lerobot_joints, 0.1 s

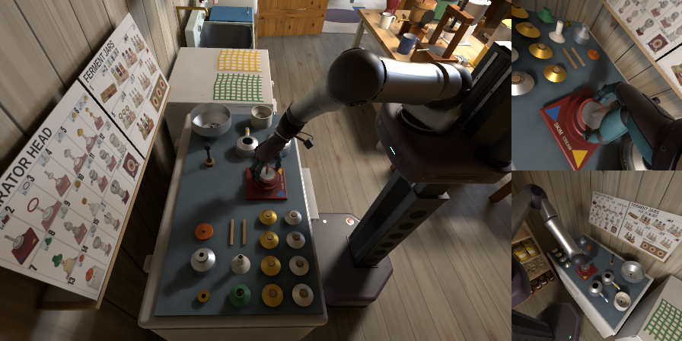R joints -26 73 -44 114 -51 -65 46, 485 -7 83, -1 4 -100, 87 48 1, 66, tips 15 6 125, 24 87 126, 6 88 125, -10 43 56, -22 42 51. Torso joints 882. Base. Camera 562 585 801, -4 -64 -77, -100 1 4
{"j1.pos": -25.9, "j2.pos": 73.1, "j3.pos": -44.3, "j4.pos": 114.3, "j5.pos": -50.6, "j6.pos": -65.2, "j7.pos": 46.4, "grip.pos": 69, "thumb_x.pos": 15.3, "thumb_y.pos": 6.1, "thumb_z.pos": 124.6, "index_x.pos": 23.8, "index_y.pos": 87.2, "index_z.pos": 125.6, "middle_x.pos": 6.2, "middle_y.pos": 87.6, "middle_z.pos": 125.2, "ring_x.pos": -10.1, "ring_y.pos": 43.2, "ring_z.pos": 55.6, "little_x.pos": -22.1, "little_y.pos": 42.0, "little_z.pos": 50.6, "t1.pos": 881.7, "forward.pos": 0.0, "left.pos": 0.0, "turn_left.pos": 0.0}

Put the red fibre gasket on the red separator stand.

{"j1.pos": -26.0, "j2.pos": 72.7, "j3.pos": -44.5, "j4.pos": 114.6, "j5.pos": -50.9, "j6.pos": -65.1, "j7.pos": 46.5, "grip.pos": 73, "thumb_x.pos": 15.3, "thumb_y.pos": 3.1, "thumb_z.pos": 124.6, "index_x.pos": 23.7, "index_y.pos": 90.2, "index_z.pos": 125.6, "middle_x.pos": 6.2, "middle_y.pos": 90.6, "middle_z.pos": 125.2, "ring_x.pos": -10.4, "ring_y.pos": 42.6, "ring_z.pos": 55.9, "little_x.pos": -21.7, "little_y.pos": 42.0, "little_z.pos": 50.5, "t1.pos": 881.7, "forward.pos": -0.1, "left.pos": 0.2, "turn_left.pos": 0.0}
